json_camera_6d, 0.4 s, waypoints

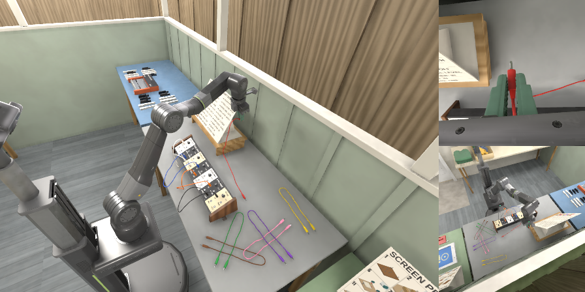R 118 -155 1176, 14 61 78, 48 64 -60, 10. Base. Camera 1012, 2 -76 -65
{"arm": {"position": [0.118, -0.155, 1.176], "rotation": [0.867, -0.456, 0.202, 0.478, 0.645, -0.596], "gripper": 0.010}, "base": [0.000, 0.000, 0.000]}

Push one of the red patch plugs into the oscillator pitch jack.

{"arm": {"position": [0.069, -0.202, 1.237], "rotation": [0.886, -0.431, 0.171, 0.460, 0.765, -0.451], "gripper": 0.000}, "base": [0.000, 0.000, 0.000]}
